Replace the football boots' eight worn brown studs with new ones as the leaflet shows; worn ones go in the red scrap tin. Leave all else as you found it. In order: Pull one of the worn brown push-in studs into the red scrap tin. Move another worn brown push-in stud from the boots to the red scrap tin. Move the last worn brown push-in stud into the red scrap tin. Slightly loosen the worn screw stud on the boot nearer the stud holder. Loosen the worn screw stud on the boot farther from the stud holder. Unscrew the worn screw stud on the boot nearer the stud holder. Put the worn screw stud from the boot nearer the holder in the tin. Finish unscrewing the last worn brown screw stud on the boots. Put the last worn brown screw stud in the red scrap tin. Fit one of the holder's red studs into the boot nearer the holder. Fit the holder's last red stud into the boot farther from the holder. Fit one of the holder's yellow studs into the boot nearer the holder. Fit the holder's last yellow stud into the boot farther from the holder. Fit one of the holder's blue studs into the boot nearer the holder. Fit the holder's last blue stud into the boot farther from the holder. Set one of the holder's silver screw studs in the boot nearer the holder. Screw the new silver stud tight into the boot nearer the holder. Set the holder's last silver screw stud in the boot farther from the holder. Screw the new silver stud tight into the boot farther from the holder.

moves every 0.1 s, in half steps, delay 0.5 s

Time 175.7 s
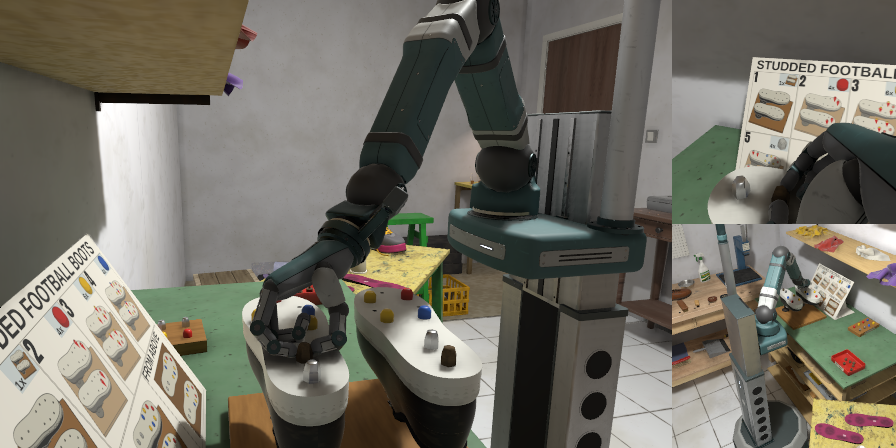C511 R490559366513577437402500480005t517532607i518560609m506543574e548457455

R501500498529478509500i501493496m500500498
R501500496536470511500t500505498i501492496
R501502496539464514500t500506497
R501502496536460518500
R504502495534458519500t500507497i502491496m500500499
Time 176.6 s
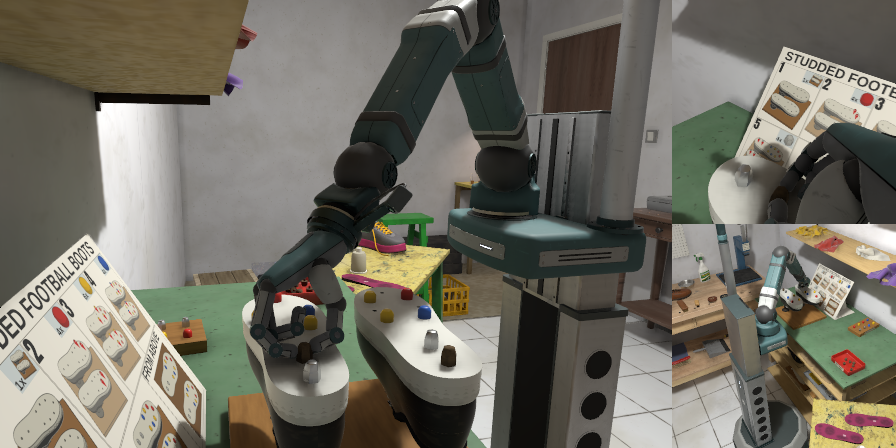C511 R490559367516591461408500461004t519533606i518559608m506543571e548457455

R503502499521454526500
R503502497519454527500t499510495i502487493m500500499
R505502497516454528500
R504502499514456529500t498512493i503487492m500500499
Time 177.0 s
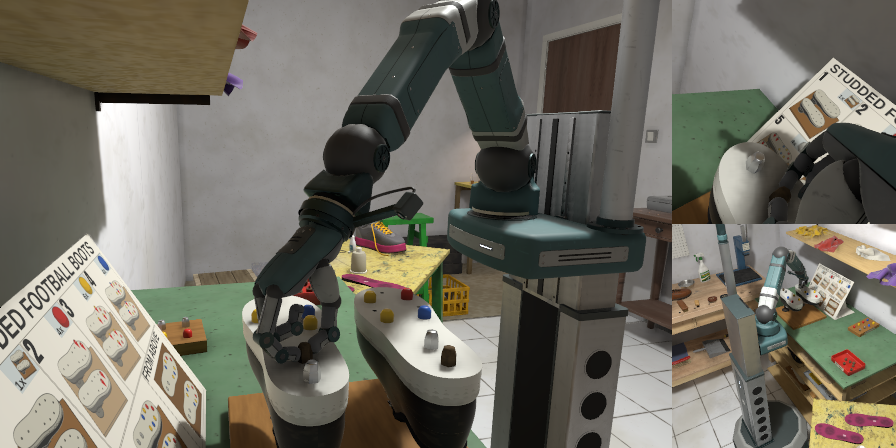C511 R490560367511599487424500435003t519533606i519559608m506543570e548458453

R504502499511462526500
R504502499507474519500t497513493i503486492
R502502501503486509500
Rt499514492i503485491m500500499
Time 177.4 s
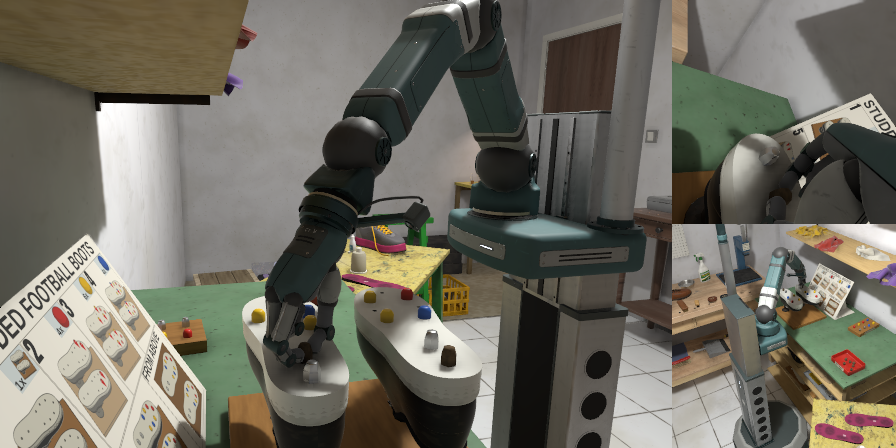C511 R489559367494600503448500414004t521533606i518558608m506544569e548459452

hold
Rt499515491i503484491
Rt499508496i501492496
Rt500500499i499500500m500500501
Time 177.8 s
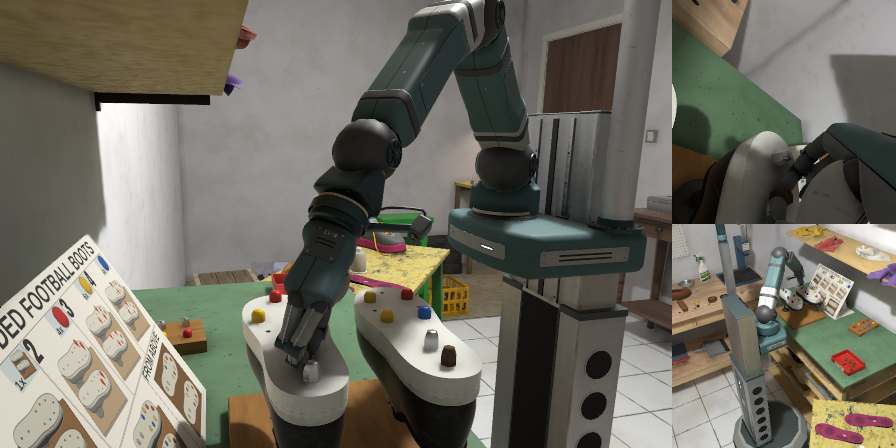C511 R489559367475597507472500404003t520533607i518558608m506544568e549459452

Rt500498500i499502500
Rt500495500i499504500
Rt500493500i499508500m500500502
Rt499496500i499508500m500500502
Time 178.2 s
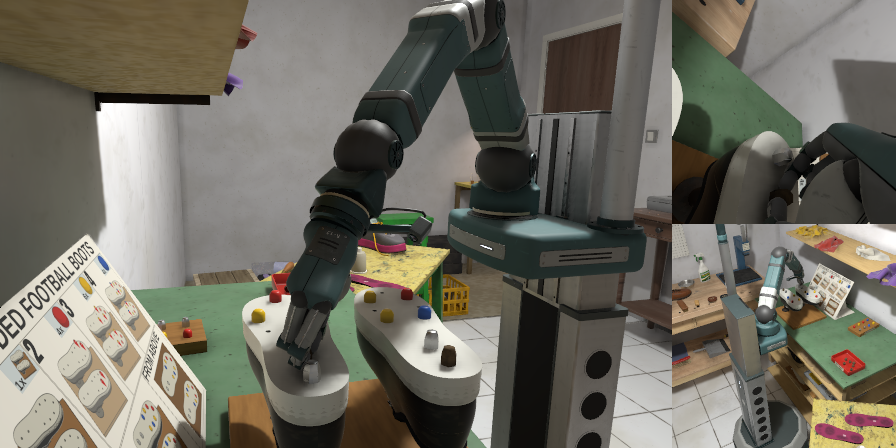C511 R489559367473596507474500403003t519533607i519558608m507544567e549459452

Rt499499500i500504500m500500505
hold
R500494500i500499500m500500504
R500484500
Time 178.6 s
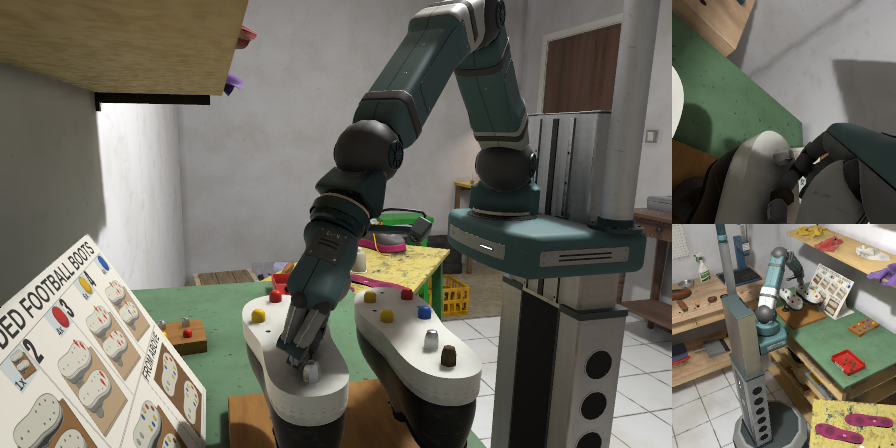C511 R489559367473596508474500403006t519531606i518560608m507544568e549459452

R500472500
R500462500
R500458500
R497460501
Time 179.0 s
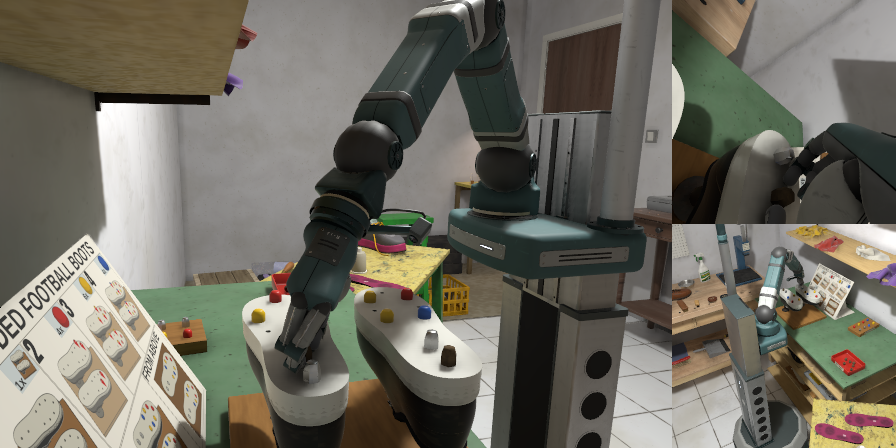C511 R489560367473596508474500403013t518527607i518567608m507544572e549459452

R497470501
hold
hold
hold
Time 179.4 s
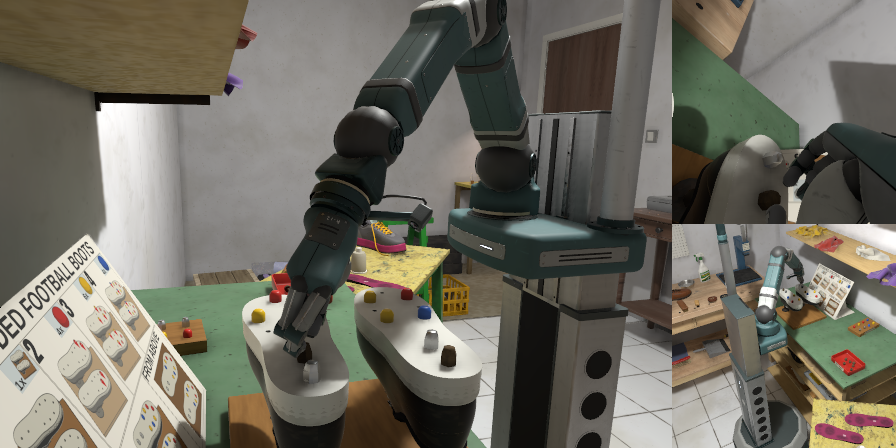C511 R489554367473596507474500403013t518527607i517566608m507544574e551457453

R517500499497504495500
R539500495496506492500
R563500494495508488500
R580500493495510484500
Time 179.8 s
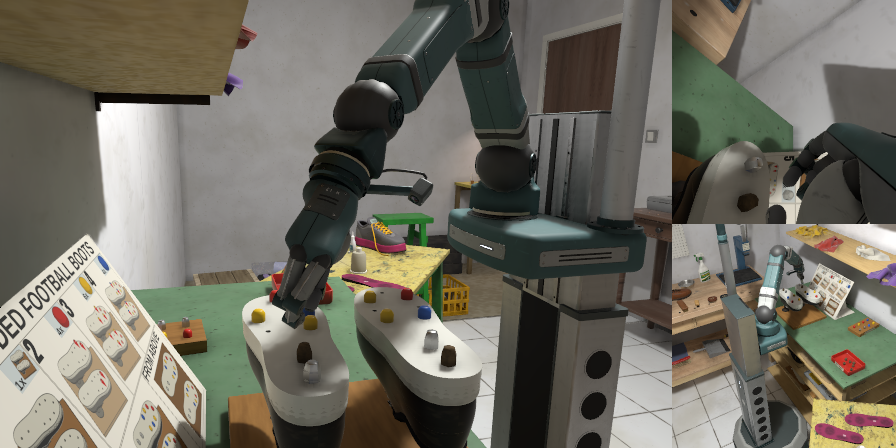C511 R489548367473596507474500403013t518527607i517566608m507544574e552455455

R592500495493512481500
R600500496492512479500
R595500498493512481500
R582500500495510482500
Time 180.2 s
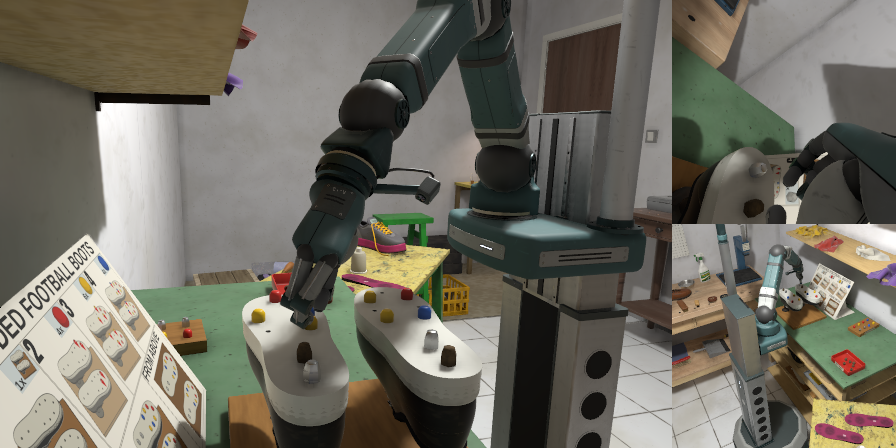C511 R492548367476597506472500404013t518527607i517566608m507544574e553454456

R562500503496508486500
R545500504497506491500
R527500502500504494500
hold
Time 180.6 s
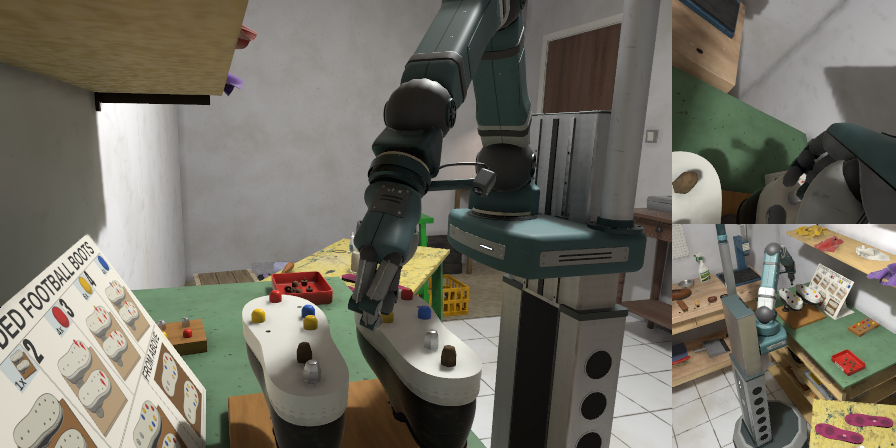C511 R511549365489599503464499407013t518527607i517566608m507544574e560450457

hold
hold
R499502502488516492500
R499506502478534483500
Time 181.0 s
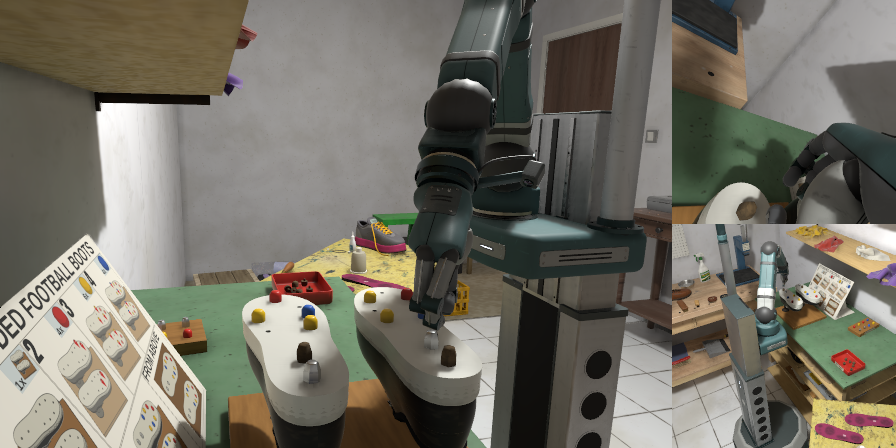C511 R524549366499600500458499409013t518527607i517566608m507544574e565447460

R499508504472542475500
R499508504472542475500
R499508504470542474500
R499510504470540474500
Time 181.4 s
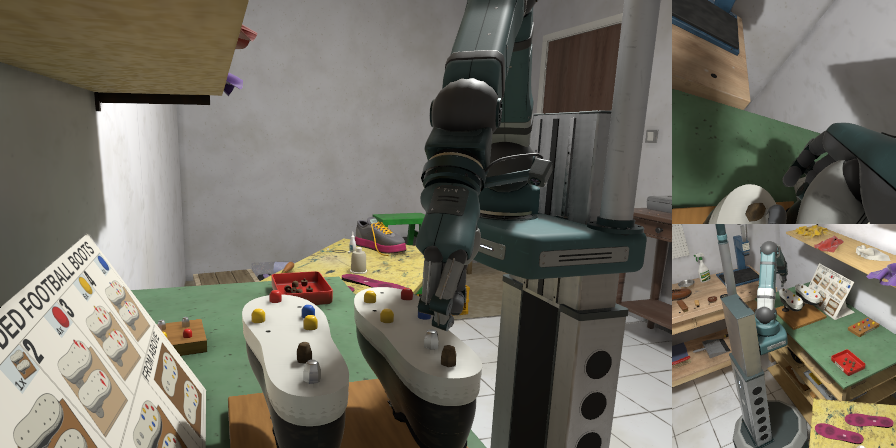C511 R526549366500600500458500409013t518527607i517566608m507544574e565447460

R499510504471538472500
R499510504471536472500
R499510504469536471500
R501512504471532472500
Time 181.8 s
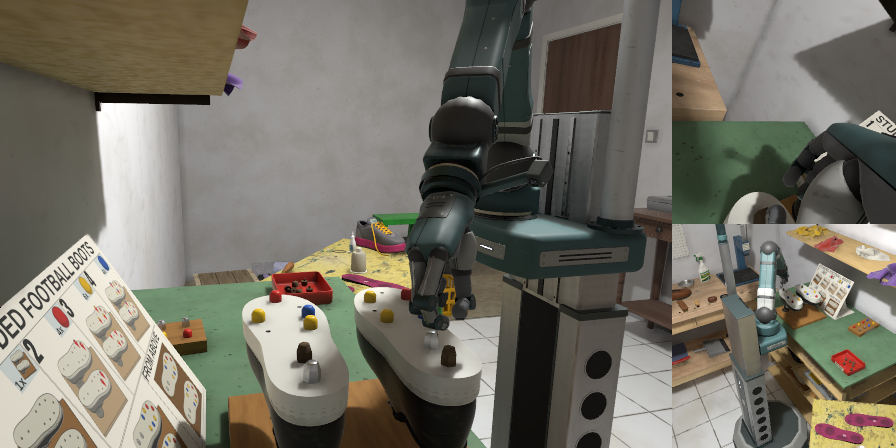C511 R526550365513597481435494425013t518527607i517566608m507544574e565446461

R499522504483520482500
R499532502
R500532500498502499500
R500528500
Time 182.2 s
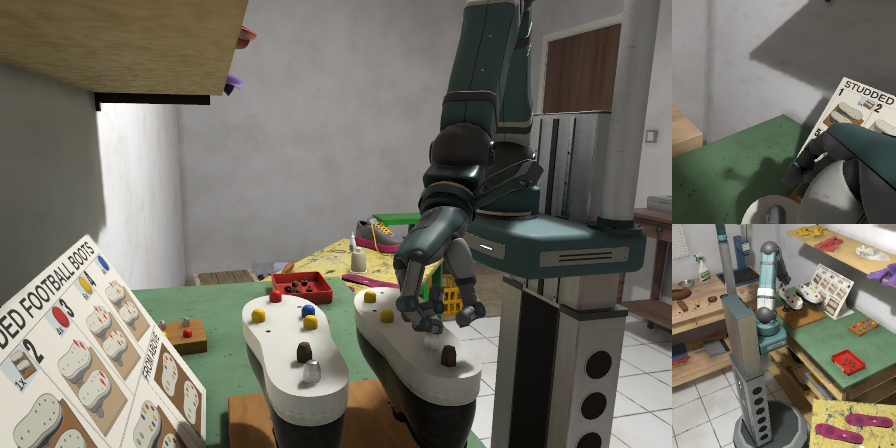C511 R526551365522587456415495447013t518527607i517566608m507544574e565446461

R499516502500500500500
hold
hold
R500498500
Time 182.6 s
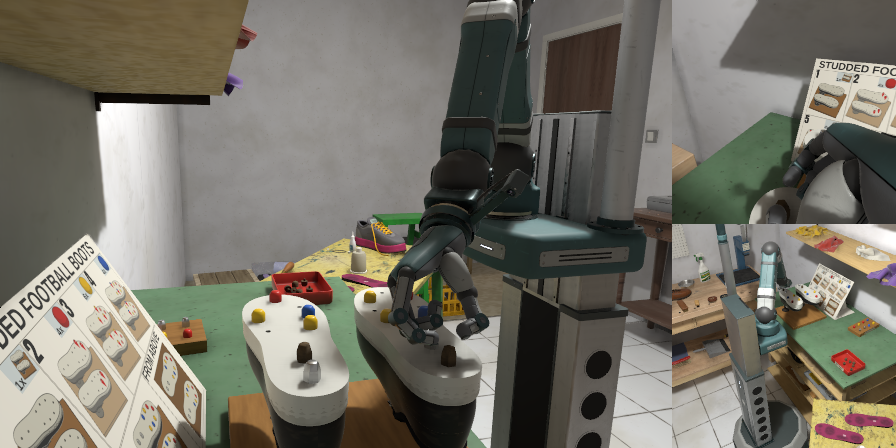C511 R527555365525577441408500461013t518527607i517566608m507544574e563448458

hold
hold
Rt500505500i501495500
hold
Ri501495500
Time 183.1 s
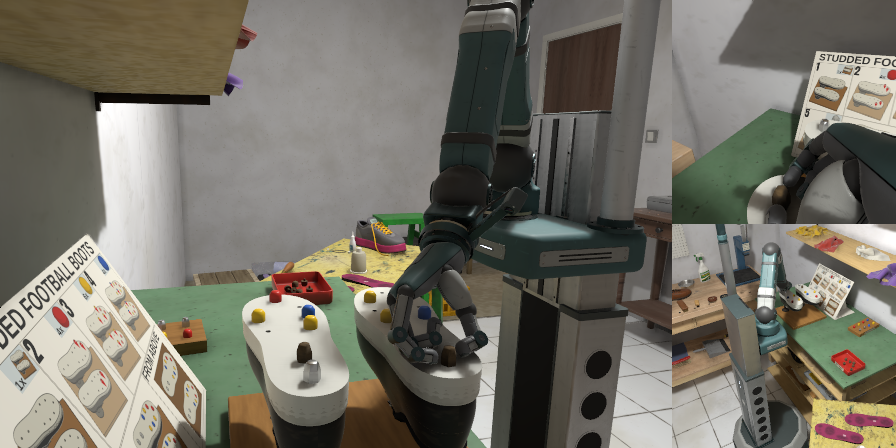C511 R527559365525577441408500461013t518527607i517566608m507544574e562450456

Ri500495500
Rt500501500i500495500
Rt500502500i500499500
Rt500502498i501495497
Rt501512493i503486491m500500497
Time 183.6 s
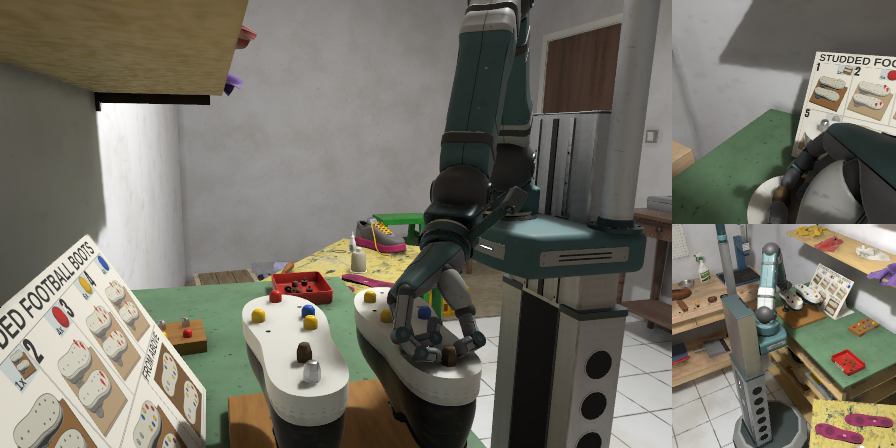C511 R527559365525577441408500461007t518531607i518562608m507544574e562450456

Rt503520487i505479485
Rt503523485i505477483m500500497
R500500500505496504500t503524484i505475482m500500497
R500500500516488509500m500500497
R499500497527480515500t503524484i505475482m500500497
R499500496534472519500m500500497
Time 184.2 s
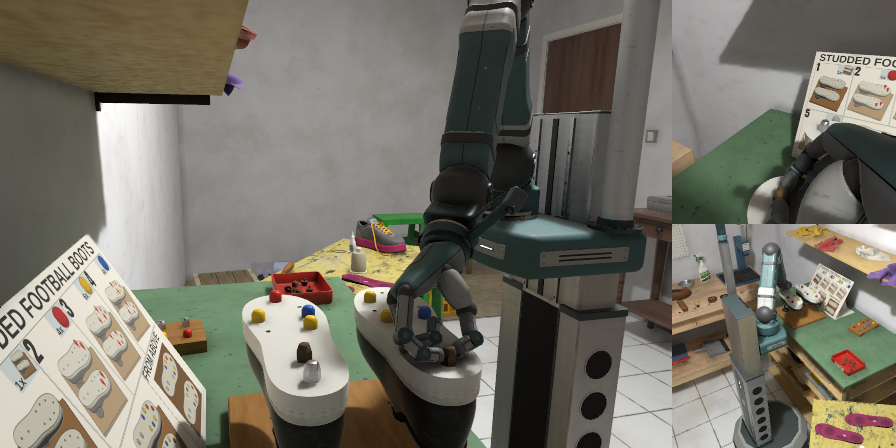C511 R527559365525577441408500461004t518533606i518560608m507544573e562450456

R499502496535466521500
R499502496533462523500m500500497
R501502496528460523500
R501504496526460525500m500500497
